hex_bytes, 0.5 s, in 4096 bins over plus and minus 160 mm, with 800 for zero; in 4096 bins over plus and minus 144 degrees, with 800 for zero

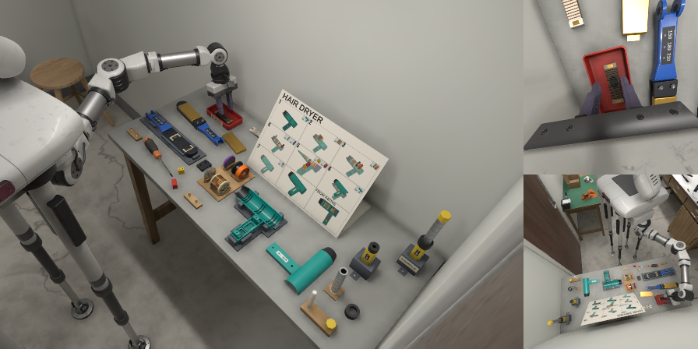R -78 963 1184, 14 98 -15, -72 0 -69, 35. Base. Camera 1021, 5 75 66, 100 -7 0

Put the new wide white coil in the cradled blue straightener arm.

D7D6AE8B4800800800A01800800800
